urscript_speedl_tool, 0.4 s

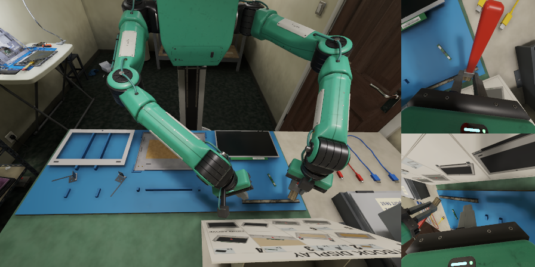R 171 565 260, 58 81 2, -81 58 -3, 0. L 354 559 286, 8 100 5, 85 -4 -52, 24. Base. Camera 640, 3 72 69, 100 -5 0

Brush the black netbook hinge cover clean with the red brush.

speedl(in_tool([0.000, 0.000, 0.000, 0.00, 0.00, 0.00]), a=5) # right
rq_move(252) # right
speedl(in_tool([-0.017, 0.082, 0.000, 0.13, -0.25, 1.22]), a=5) # left
rq_move(255) # left
set_base([0.000, 0.000, 0.000])
